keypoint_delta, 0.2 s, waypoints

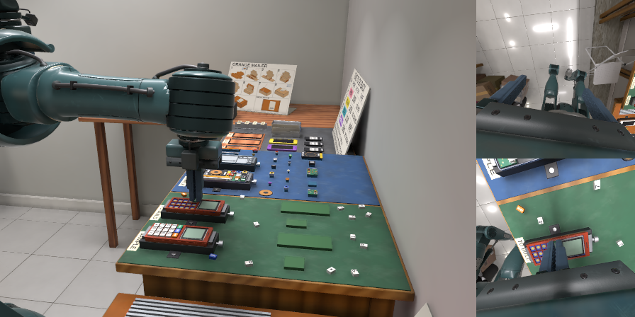R -93 386 822, 0 100 1, 99 0 -15, 3. L -562 159 1050, 0 100 0, 88 0 -47, 110. Base. Camera 428, 0 34 94, 100 0 0

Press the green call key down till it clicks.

R502505500494500501503500499 L502500501499500499499500499 B500500500
